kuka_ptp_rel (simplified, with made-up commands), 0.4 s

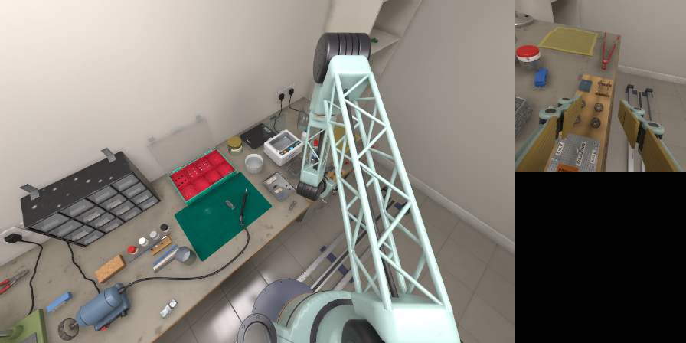R joints -19 74 130 -144 71 18, 730 43 846, 71 -35 -61, -43 -90 0, 70. Torso joints 340. Base. Camera 47 235 1758, 53 19 -83, 34 -94 0

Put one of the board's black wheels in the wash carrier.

PTP_REL {A1 -0.26, A2 1.82, A3 -1.90, A4 0.53, A5 -0.32, A6 -0.05}
GRIP(34.4)
